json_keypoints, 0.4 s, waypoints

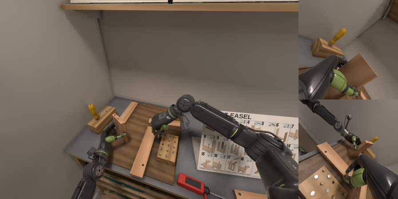R 463 -150 120, 0 0 -100, 25 97 0, 0, tips 16 38 124, 16 57 125, 6 44 67, -10 41 59, -21 41 54. L 557 45 105, 52 -86 -1, -86 -52 -1, 85, tips 15 3 125, 20 -98 126, 3 -97 126, -12 -97 122, -28 -96 106. Base. Head -13 38. Camera 107 -21 635, 77 -17 -61, -22 -98 0
{"right": {"points": [462.8, -149.4, 239.9, 460.2, -159.6, 120.0, 465.3, -140.3, 119.9], "thumb": [15.5, 38.2, 124.0], "index": [16.0, 56.9, 124.8], "middle": [6.3, 43.8, 66.5], "ring": [-9.6, 41.0, 59.2], "little": [-21.3, 40.8, 53.5]}, "left": {"points": [495.0, 147.7, 105.9, 511.7, 17.7, 104.7, 602.1, 72.1, 105.9], "thumb": [15.1, 2.8, 125.5], "index": [20.4, -98.0, 126.0], "middle": [3.0, -97.4, 125.8], "ring": [-12.5, -97.2, 122.0], "little": [-27.7, -95.6, 106.3]}, "base": [0.0, 0.0, 0.000], "head": [-0.222, 0.659]}

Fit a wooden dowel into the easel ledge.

{"right": {"points": [548.6, -40.4, 325.5, 542.7, -48.1, 205.4, 554.1, -31.7, 205.5], "thumb": [16.6, 43.8, 122.0], "index": [16.7, 53.1, 123.7], "middle": [6.2, 43.7, 66.8], "ring": [-9.7, 41.1, 59.5], "little": [-20.9, 40.2, 53.8]}, "left": {"points": [495.2, 148.3, 105.9, 518.2, 22.1, 104.8, 596.0, 68.9, 105.7], "thumb": [15.7, -30.2, 126.5], "index": [20.2, -81.9, 128.1], "middle": [4.0, -88.3, 125.8], "ring": [-11.5, -92.7, 121.9]}, "base": [-0.1, 0.0, 0.000]}
